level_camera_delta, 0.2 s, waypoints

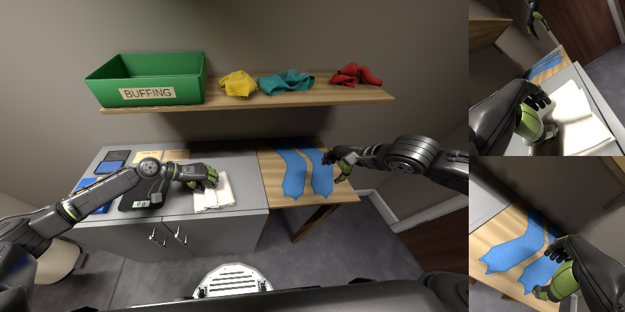R 331 430 318, -1 100 0, -8 0 100, 61, tips 15 9 125, 21 85 125, 4 85 125, -13 85 121, -27 88 109. L -101 532 317, 33 94 7, -92 34 -20, 37, tips 15 -21 124, 21 -73 125, 4 -73 125, -12 -74 122, -28 -76 109. Base. Camera 1380, 0 74 67, 100 0 0

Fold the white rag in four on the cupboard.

R500500500500500500499t500500500m500500500r500500500l500500500 L502499501497500517508t500504500i500496500m500496500r500496500l500496500 B500500500
